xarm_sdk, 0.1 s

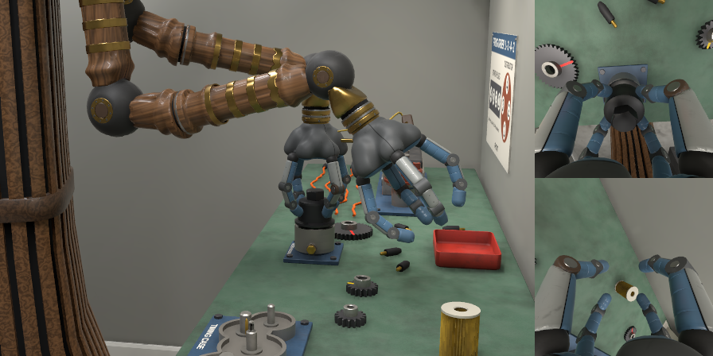R 618 -550 188, 53 -31 -79, -15 -95 27, 79, tips 0 -50 179, 49 0 179, 0 49 179, -49 0 179. L 514 -161 110, 0 -1 -100, 38 -93 0, 65, tips 0 42 178, 42 0 178, -1 -43 178, -43 1 179. Base. Camera 174 -1655 500, 15 97 -21, 99 -16 0
right.set_servo_cartesian([617.9, -549.9, 187.8, 161.3, -33.7, 1.7])
right.set_gripper_position(346)
right.move_thumb(0.0, -49.6, 179.0)
right.move_index(49.4, 0.0, 179.0)
right.move_middle(0.0, 49.4, 179.0)
right.move_ring(-49.4, 0.0, 179.1)
left.set_servo_cartesian([514.0, -160.9, 110.2, 179.7, 0.2, 22.2])
left.set_gripper_position(283)
left.move_thumb(0.0, 42.1, 178.0)
left.move_index(41.7, 0.2, 178.5)
left.move_middle(-0.6, -42.6, 178.2)
left.move_ring(-42.8, 0.9, 178.6)
base.move(0.0, 0.0, 0.0)

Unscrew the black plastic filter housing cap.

right.move_index(49.7, 0.0, 179.1)
right.move_middle(0.0, 49.8, 179.1)
right.move_ring(-49.7, 0.0, 179.1)
left.set_servo_cartesian([514.3, -160.9, 111.1, 180.2, -0.1, 31.0])
left.set_gripper_position(289)
left.move_thumb(0.0, 42.6, 177.9)
left.move_index(42.8, 0.3, 178.5)
left.move_middle(-0.5, -43.7, 178.2)
left.move_ring(-43.8, 0.8, 178.6)
